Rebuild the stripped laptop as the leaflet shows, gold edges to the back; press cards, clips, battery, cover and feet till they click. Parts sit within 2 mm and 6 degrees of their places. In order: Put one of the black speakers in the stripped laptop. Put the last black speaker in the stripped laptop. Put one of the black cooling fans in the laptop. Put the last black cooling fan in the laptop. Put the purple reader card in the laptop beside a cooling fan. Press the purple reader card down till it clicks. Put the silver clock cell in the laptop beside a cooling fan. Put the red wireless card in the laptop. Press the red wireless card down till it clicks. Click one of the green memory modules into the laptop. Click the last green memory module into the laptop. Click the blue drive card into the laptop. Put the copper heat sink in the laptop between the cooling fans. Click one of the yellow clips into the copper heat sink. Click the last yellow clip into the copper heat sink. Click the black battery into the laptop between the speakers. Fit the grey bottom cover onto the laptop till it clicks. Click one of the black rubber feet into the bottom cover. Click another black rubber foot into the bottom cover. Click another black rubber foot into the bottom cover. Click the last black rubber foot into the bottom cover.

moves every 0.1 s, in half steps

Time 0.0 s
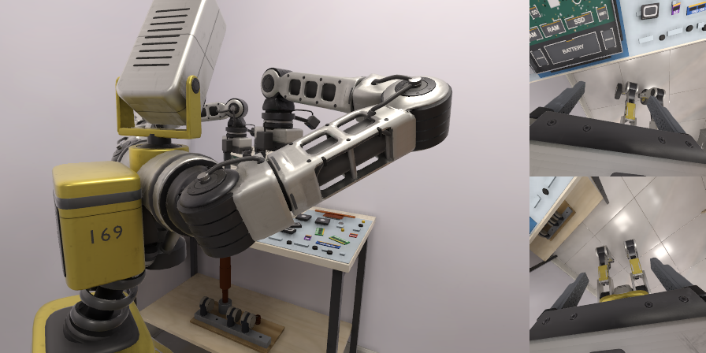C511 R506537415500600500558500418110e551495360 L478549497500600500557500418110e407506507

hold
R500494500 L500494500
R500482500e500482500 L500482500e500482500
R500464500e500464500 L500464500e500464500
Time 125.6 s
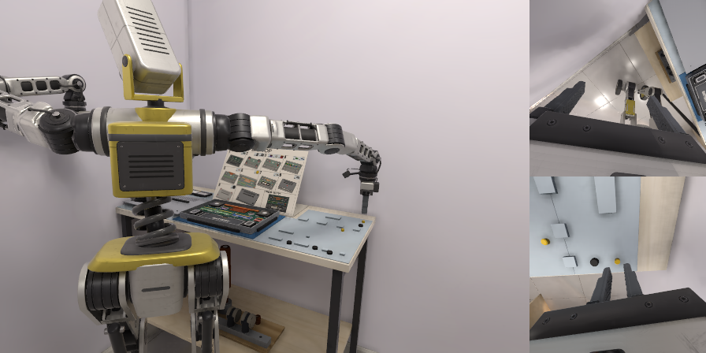C511 R602592546500600500532500595022e552516498 L339532520500600500597500523110e304489458

R500540500
R501536498
R500528500
R502518501
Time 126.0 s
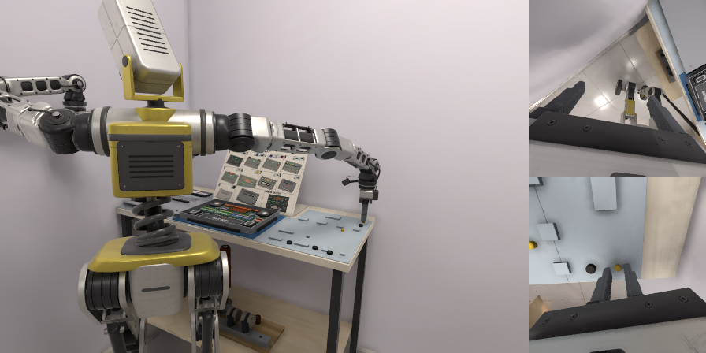C511 R602600545500600500532500595022e550521502 L339532520500600500597500523110e304489458

R500510500
R500506500
hold
hold
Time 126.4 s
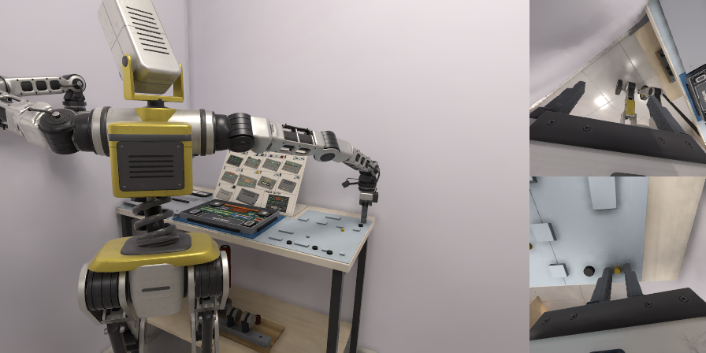C511 R602602546500600500532500595022e549522503 L339532520500600500597500523110e304489458

hold
R500500500498500499484
hold
hold
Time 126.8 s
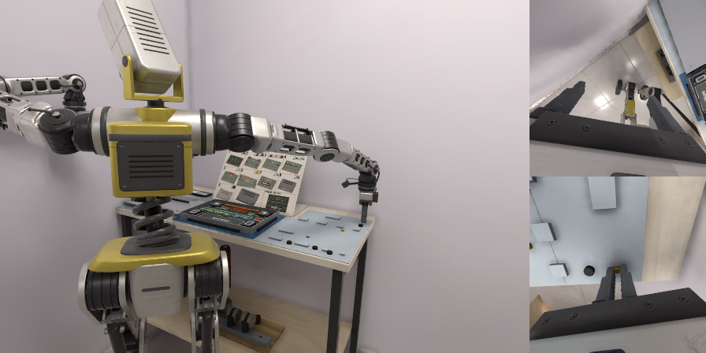C511 R602602546500600500532500595011e549523503 L339532520500600500597500524110e304489458

R500500500
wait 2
R500480500
R498458499500498500500
R488438493502494501500
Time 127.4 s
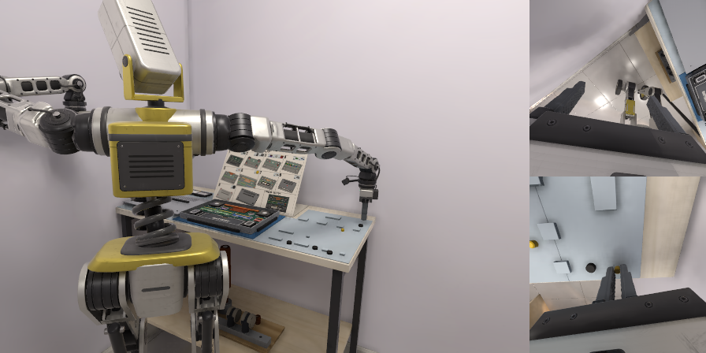C511 R602599546500600499531500595011e551519500 L339532520500600500597500523110e304489458

R475428486502490501500
R456440475500486500500
R436466467499482502500
R421484461499480502500
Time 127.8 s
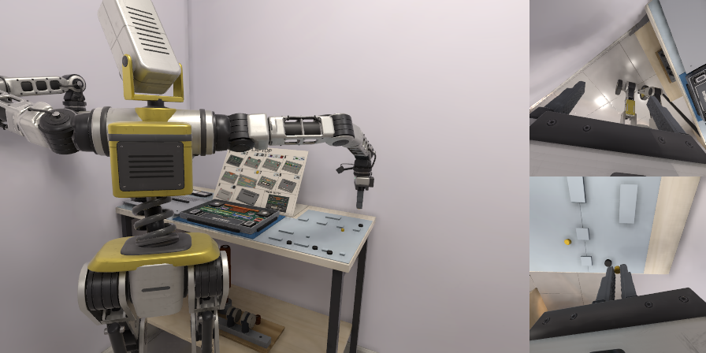C511 R593586541501600500521500598011e556507483 L339532520500600500597500523110e304489458

R404492461499478502500
R384498466499476502500
R374502483499474502500
R370502503499472502500
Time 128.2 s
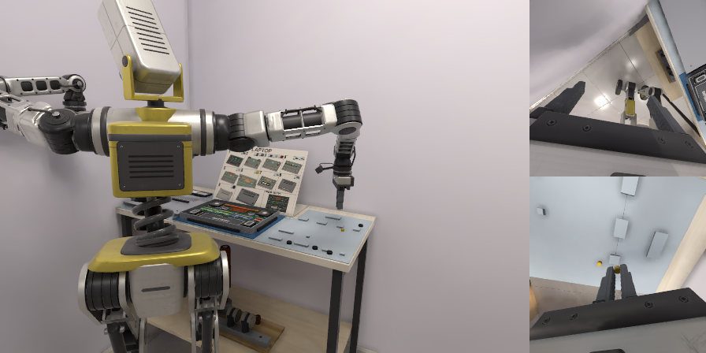C511 R570584534501600500504499600011e555498470 L339532520500600500597500524110e304489458

R372502521499472502500
R376502533499474502500
R377502540499474502500
R378502543499474502500
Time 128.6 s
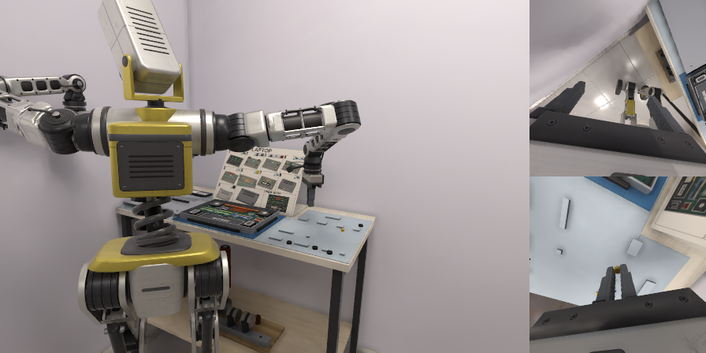C511 R543584540501600500484500599011e556499475 L339532520500600500597500523110e304489458

R378502543499474502500
R378502543500474500500
R380500544500474500500
R380500544500474500500
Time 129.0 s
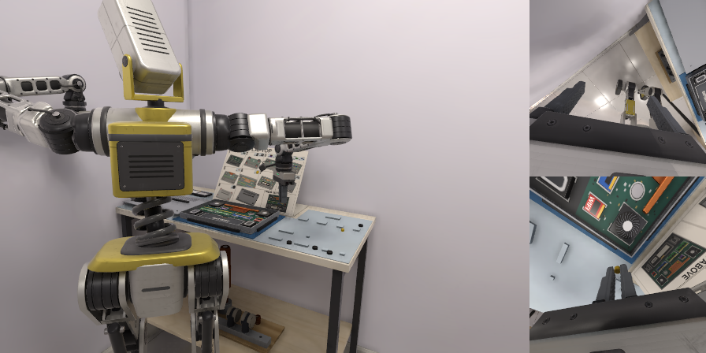C511 R517585549501600500465500594011e554510491 L339532520500600500597500523110e304489458

R380500544500474500500
R378500543500474500500
R380500544499474502500e443548598
R381504542499474502500
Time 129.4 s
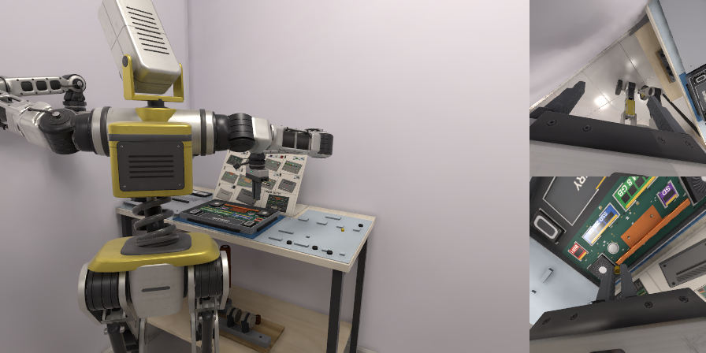C511 R493584557500600500449500586011e545523511 L339532520500600500597500523110e304489458

R391510539502476501500
R403520533502480501500
R433528523502486501500
R465534512500490500500
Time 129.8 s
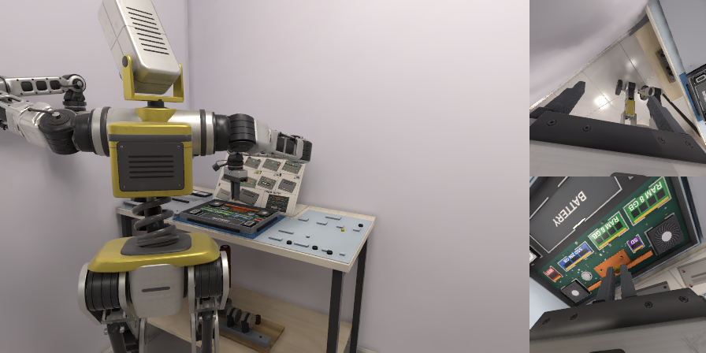C511 R471587565500600500436500577011e530530526 L339532520500600500597500524110e304489458

R488524504
hold
hold
hold
hold
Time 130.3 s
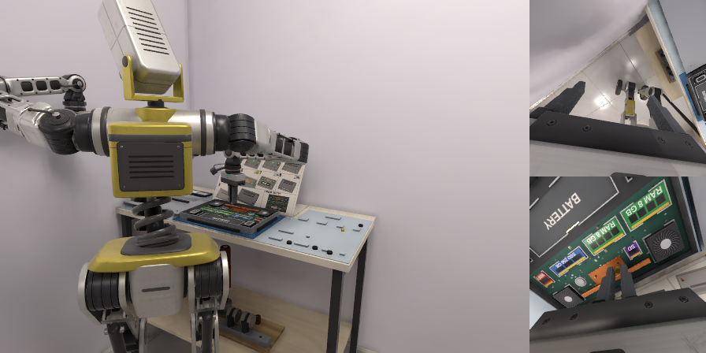C511 R468591565500600500433500575011e529532527 L339532520500600500597500523110e304489458

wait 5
R500508500
R500514500
R500516500
R500514500
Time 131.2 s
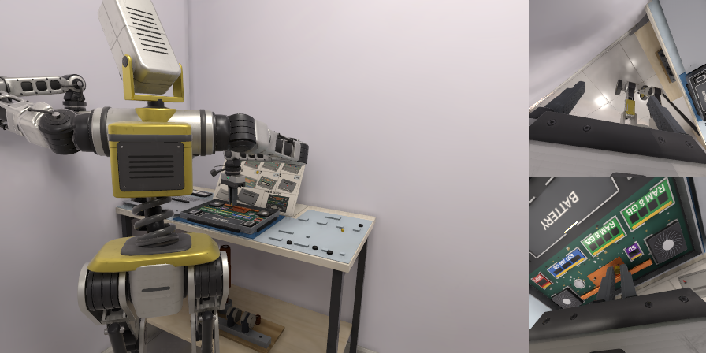C511 R468594565500600500433500575011e529532527 L339532520500600500597500523110e304489458

R500512500
R500510500
R500506500
R500506500
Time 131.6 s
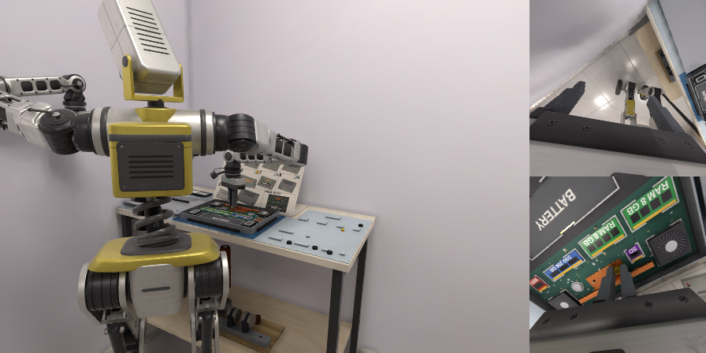C511 R468596565500600500433500575011e528533526 L339532520500600500597500523110e304489458

R500506500
R500506500
R500504500
hold
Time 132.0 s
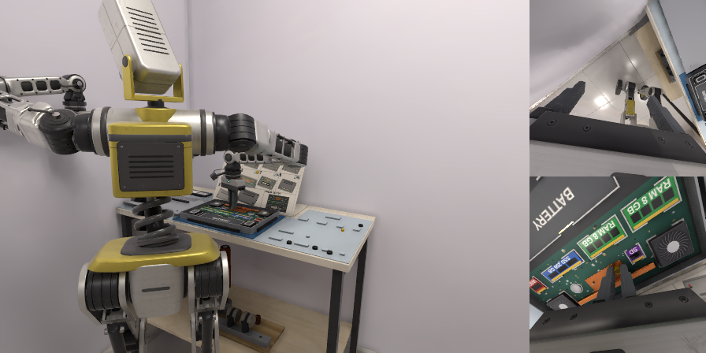C511 R468597565500600500433500575011e528534526 L339532520500600500597500523110e304489458

hold
R500506500
R500514500
R500518500
R500524500500500500500
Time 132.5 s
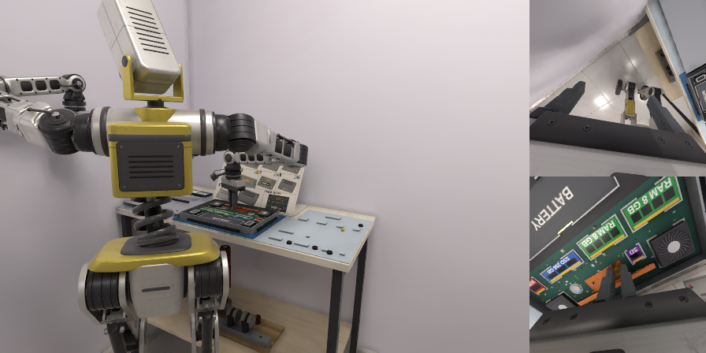C511 R469597565500600500433500575011e528534526 L339532520500600500597500523110e304489458

hold
hold
hold
R500510500
R500502500500500500510
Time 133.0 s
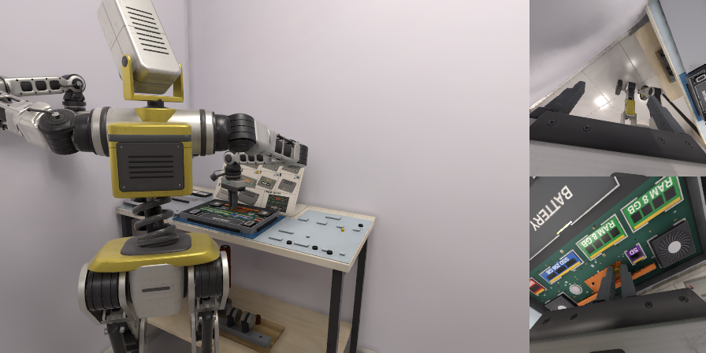C511 R469598565500600500433500575011e528534526 L339532520500600500597500523110e304489458

R500500500500500500506
R500494500
R500478500
R505460498500500500505
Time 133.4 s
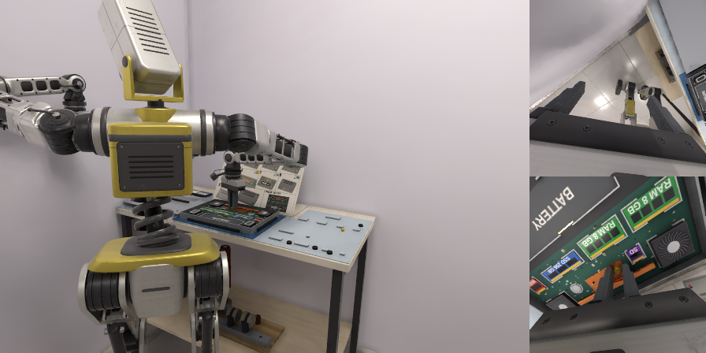C511 R468596565500600500433500575017e529533526 L339532520500600500597500524110e304489458

R528450487
R557450475
R587468465
R605490457
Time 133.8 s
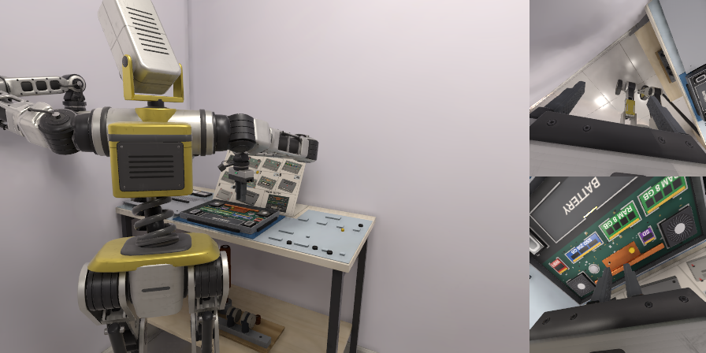C511 R480587561500600501433500575022e538527519 L339532520500600500597500523110e304489458

R613500452
R614500450
R613500452
R613500452
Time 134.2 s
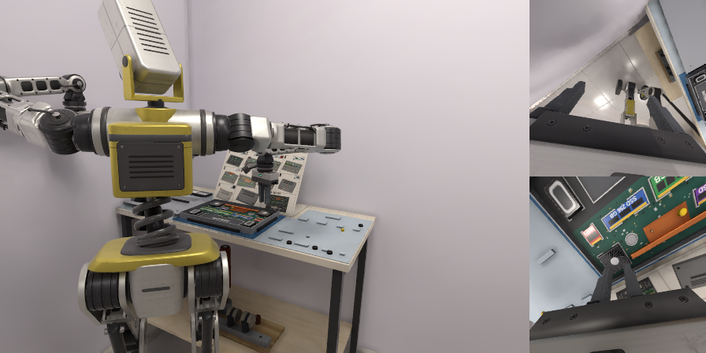C511 R505586551500600500433500575022e552515498 L339532520500600500597500523110e304489458

R613502452
R613500452e516446414
R615500452e507450421
R613500452e500454427
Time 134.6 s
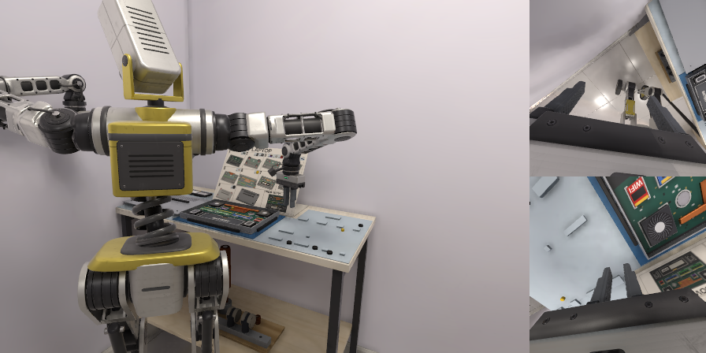C511 R529586540500600500433500575022e556503479 L339532520500600500597500524110e304489458

R614500450
R613500452
R615500452
R612502453
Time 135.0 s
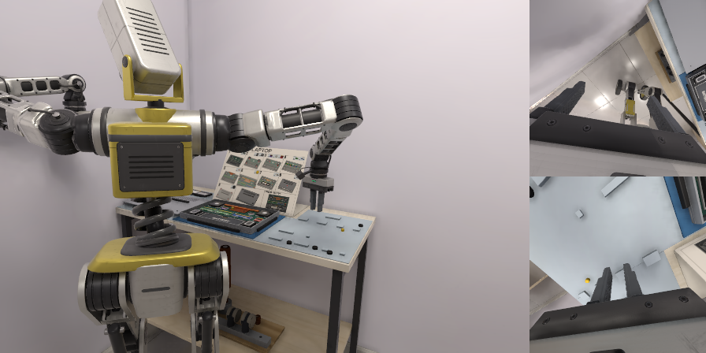C511 R554587530500600500434500575022e555495468 L339532520500600500597500523110e304489458

R603506456
R588512461
R561520474
R533522487
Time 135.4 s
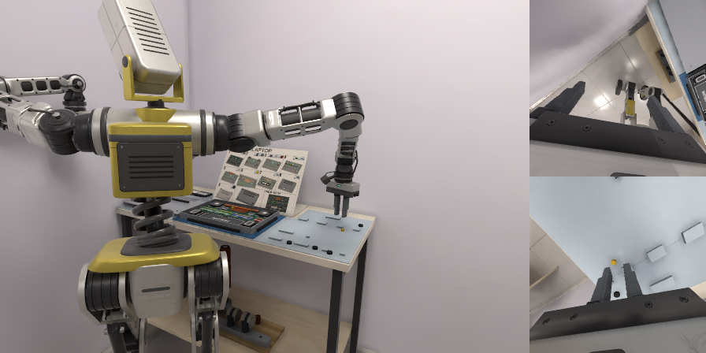C511 R573589522500600500434500575022e554495464 L339532520500600500597500523110e304489458

R513516494
R505508498
hold
hold
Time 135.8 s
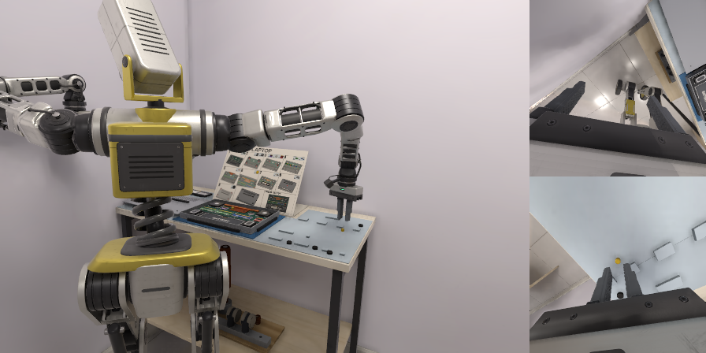C511 R575591521500600500433500575022e555496465 L339532520500600500597500524110e304489458

hold
R500516500
R502532501
R503540499
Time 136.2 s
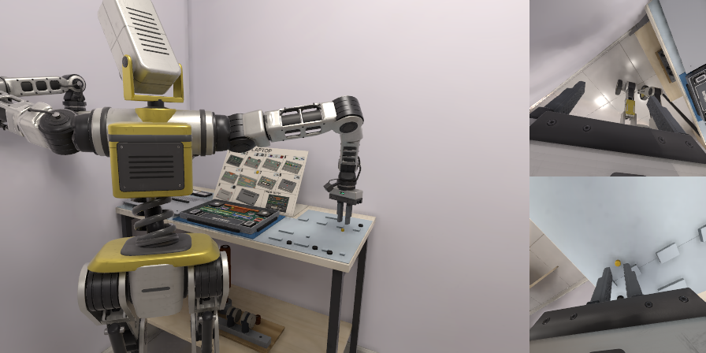C511 R575595521500600500433500575022e555497467 L339532520500600500597500524110e304489458

R500538500
R500528500
R500520500
hold
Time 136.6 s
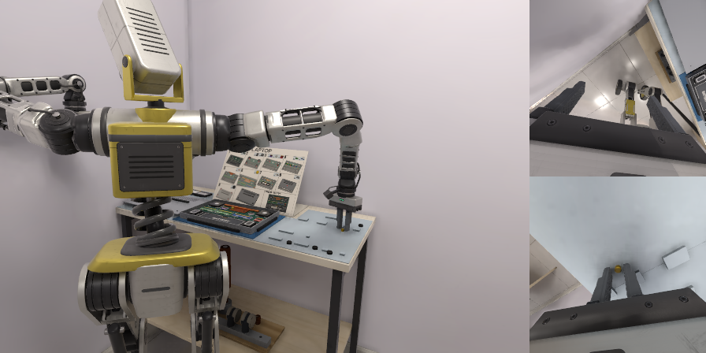C511 R575602521500600500433500575022e556499470 L339532520500600500597500523110e304489458

R500504500
R500502500
R500502500500500500485
hold
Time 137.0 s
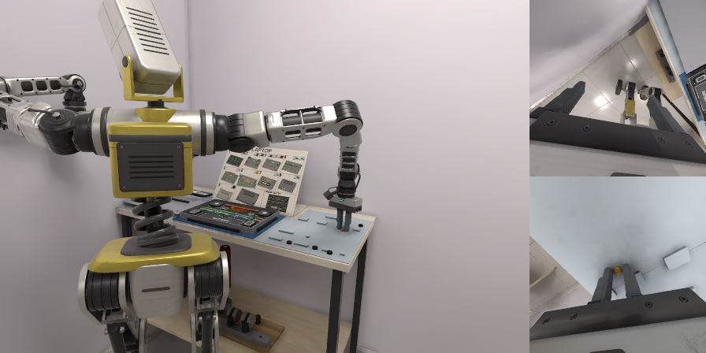C511 R575602521500600500433500575010e556500470 L339532520500600500597500523110e304489458

hold
hold
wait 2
R500480500
R497458501
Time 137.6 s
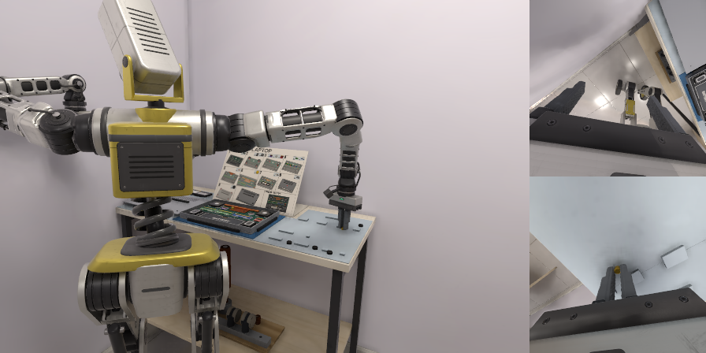C511 R575600522500600500433500575011e555499470 L339532520500600500597500523110e304489458

R485434505
R467424513
R433440528e495484481
R401466541
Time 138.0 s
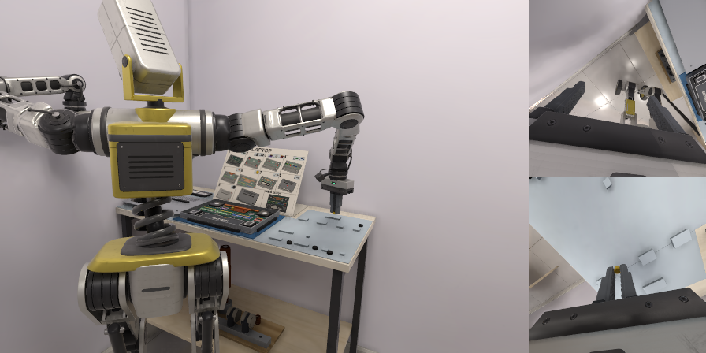C511 R565586526501600500433500575011e554494464 L339532520500600500597500524110e304489458

R382486549
R378496549
R378500549
R380500550
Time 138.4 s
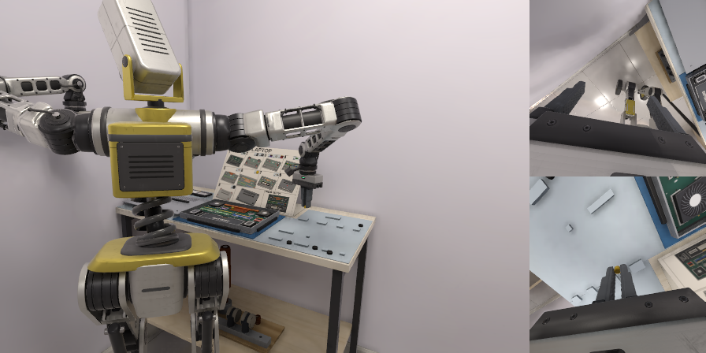C511 R542584535501600500433500575011e555497472 L339532520500600500597500523110e304489458

R381502548
R381502548
R378500549
R378500549
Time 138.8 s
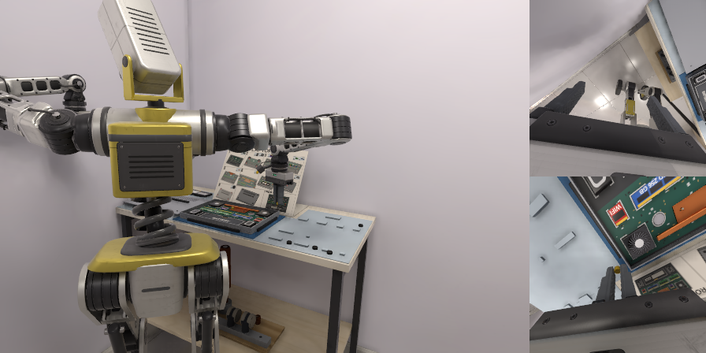C511 R512584546501600500433500575011e555508489 L339532520500600500597500523110e304489458

R380502550
R382504549
R390510545e446558595
R405518540e446546580
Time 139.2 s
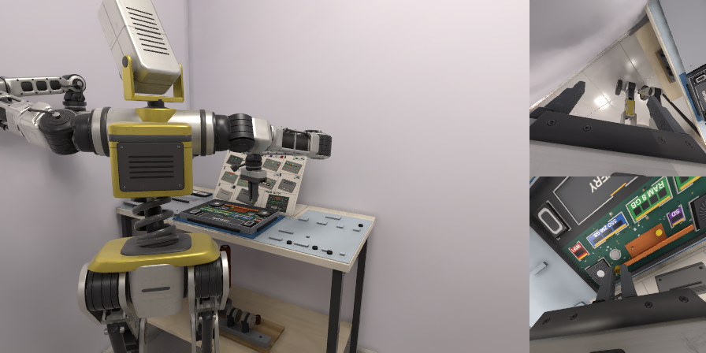C511 R488586556501600500433500575011e545523510 L339532520500600500597500524110e304489458

R436528527e458532552
R468534511
R488522504
R497508501
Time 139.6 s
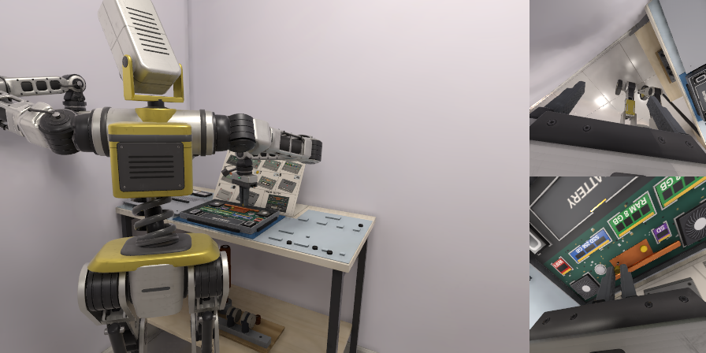C511 R481591559501600500433500575011e539528517 L339532520500600500597500523110e304489458

hold
hold
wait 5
R500508500
R500514500
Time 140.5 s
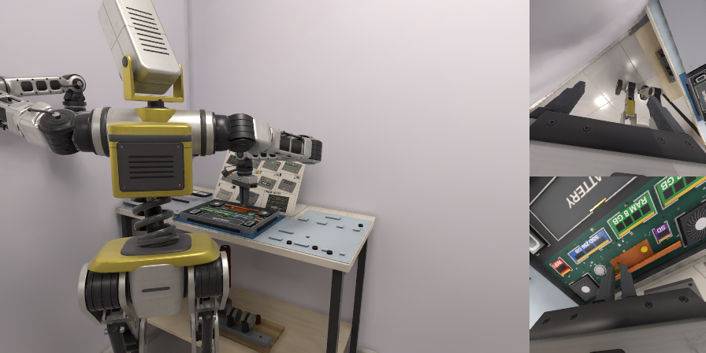C511 R481592559500600500433500575011e539528517 L339532520500600500597500523110e304489458

R500516500
R500514500
R500512500
R500508500
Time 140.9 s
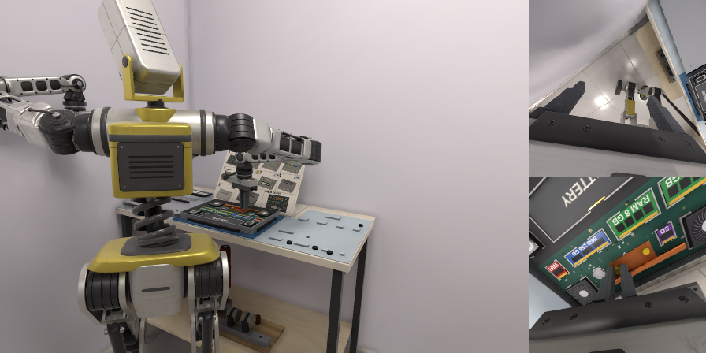C511 R481595559500600500433500575011e539530517 L339532520500600500597500523110e304489458

R500506500
R500506500
R500508500
R500508500
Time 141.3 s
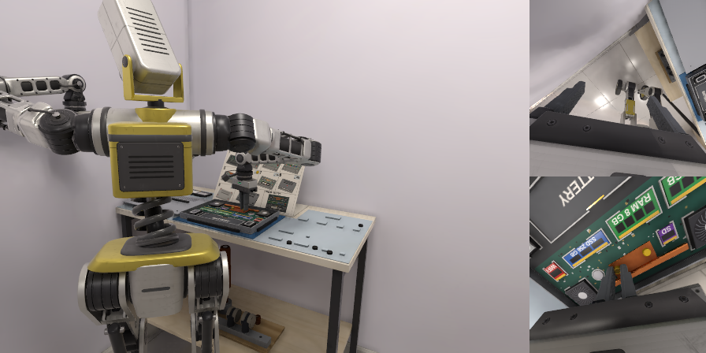C511 R481597559500600500433500575011e539530517 L339532520500600500597500523110e304489458

hold
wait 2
R500506500
R500514500
R500518500
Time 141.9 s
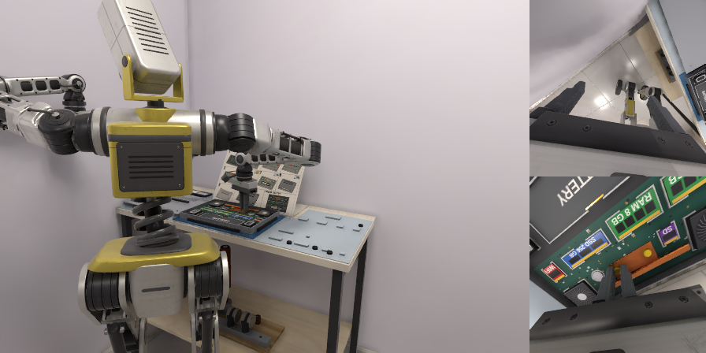C511 R481597559500600500433500575011e538530517 L339532520500600500597500523110e304489458

R500522500
R500522500
hold
R500518500499500502500
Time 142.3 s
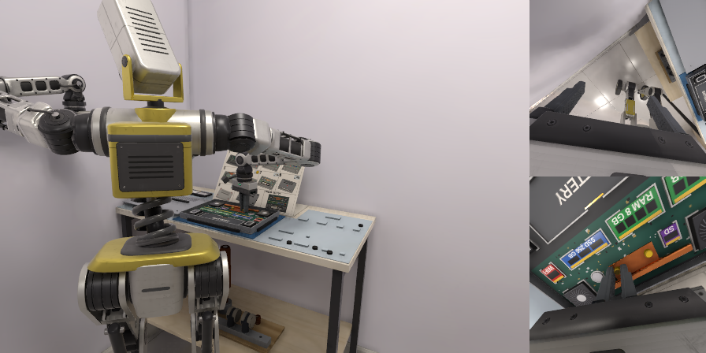C511 R481598559501600500433500575011e538531517 L339532520500600500597500523110e304489458

hold
hold
R500508500
R500502500500500500510
R500500500500500500507
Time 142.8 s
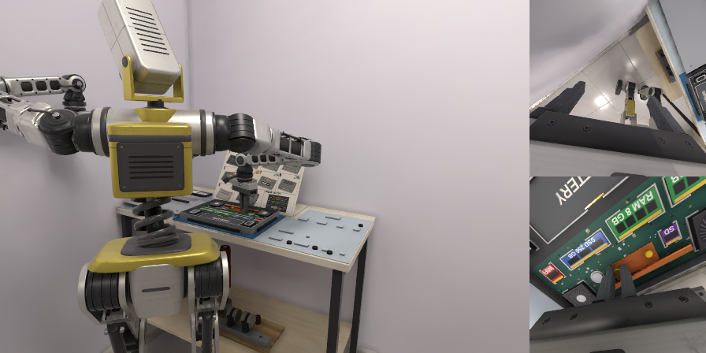C511 R481598559500600500433500574011e539531517 L339532520500600500597500524110e304489458

hold
hold
R500498500 L501500503
R500482500 L511500517
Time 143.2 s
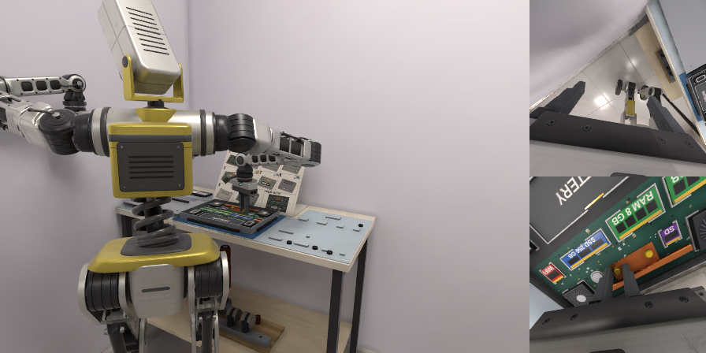C511 R481598559500600500433500575018e539531517 L339532520500600500597500523110e304489458

R500464500 L520500536
R500444500 L533500560
R500428500 L541502576
R499420502 L545500584
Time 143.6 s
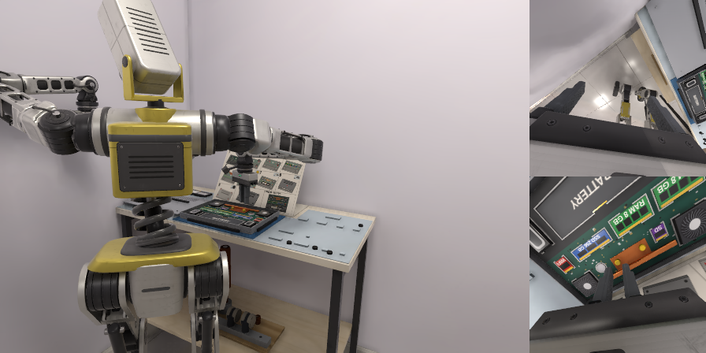C511 R481589559500600500433500575018e540527517 L344532530500600500597500523110e309485470

R500424500 L542500579e545476573
R500442500 L534500562
R500460500 L525500542
R500480500 L511500521
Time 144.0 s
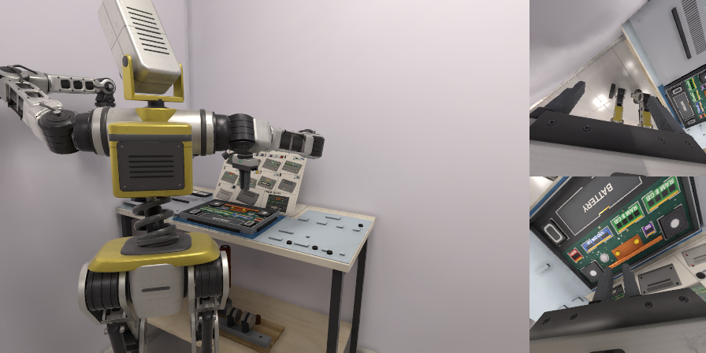C511 R481574559500600500433500575018e540523517 L353532546500600500597500524110e317481483

hold
L500500500
R500500500
hold
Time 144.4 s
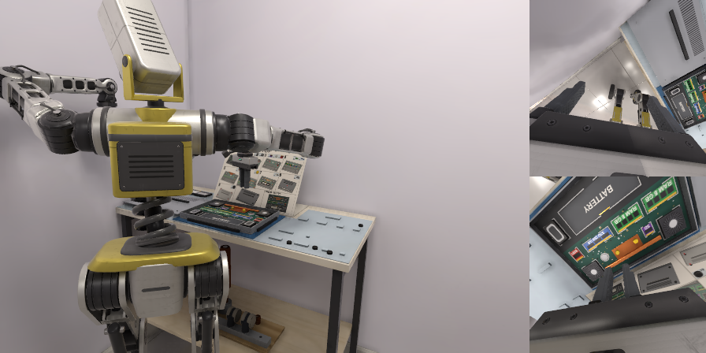C511 R481573559500600500433500575018e540523517 L353532546500600500597500523110e317481484

B500500496
B500500488
B500500478
L502500501 B500500470
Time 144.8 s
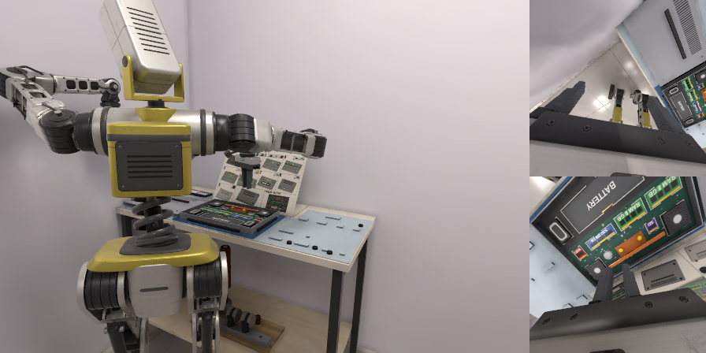C511 R485573557500600500436500577018e542523514 L356532549500600500598500520110e318481488

R503500499 B500500462
B500500454
B500500447
L502500501 B500500440
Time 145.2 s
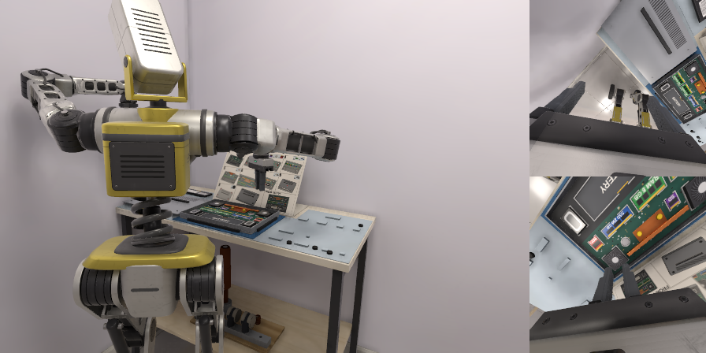C511 R499573549500600500447500585018e551523498 L371532558500600500600500507110e325481502

B500500434
B500500429
B500500426
R501500498 B500500422
